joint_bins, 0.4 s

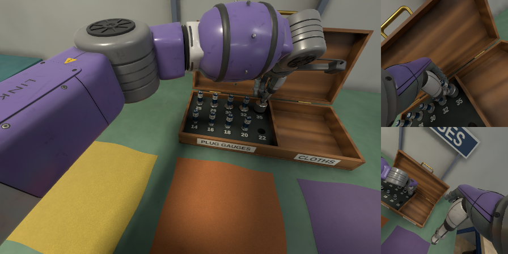R joints 45 118 29 102 -64 87 -156, 390 -352 403, 0 0 -100, 100 0 0, 96, tips 15 -12 123, 21 106 124, 4 106 125, -13 107 122. L joints 122 -4 -90 70 55 -77 72, 600 -155 91, 2 0 -100, -99 12 -2, 6, tips 14 -36 124, 21 -60 125, 4 -55 125, -13 -52 122. Torso joints 361. Base. Head 9 49. Camera 184 12 387, 65 10 -75, 15 -99 0

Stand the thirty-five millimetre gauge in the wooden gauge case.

128 128 128 128 128 128 128 255 128 128 128 128 128 128 128 128 128 128 128 128 127 127 128 125 127 130 127 0 128 128 128 128 128 128 128 128 128 128 128 128 128 128 128 128 128 128
